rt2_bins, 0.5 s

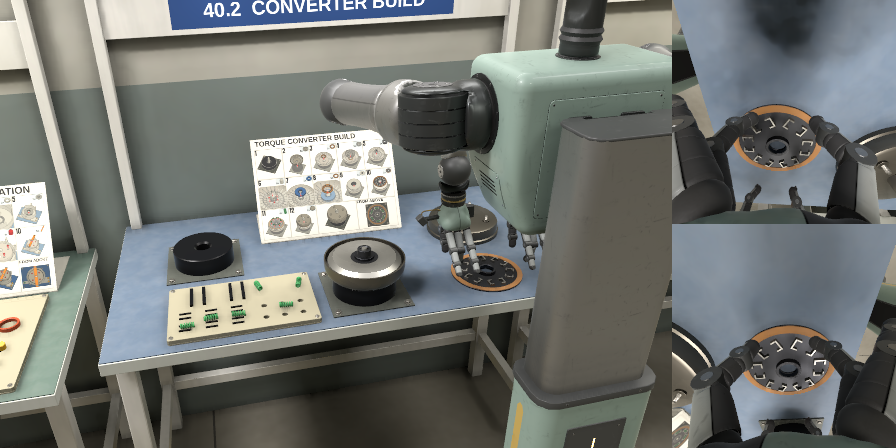R 390 -156 44, 0 5 -100, -100 1 0, 57, tips 0 -38 145, 23 102 129, 0 37 146, -23 103 129. L 394 34 54, -1 -3 -100, 100 0 -1, 59, tips 0 39 145, 23 -103 129, 0 -37 147, -23 -102 130. Base. Camera -803 591 827, 86 -19 -47, -22 -97 -2

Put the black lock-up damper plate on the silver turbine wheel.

0 128 120 128 126 128 128 135 128 128 128 128 128 128 128 128 128 128 128 128 128 126 121 129 127 126 136 128 128 128 128 128 128 128 128 128 128 128 128 128 128 128
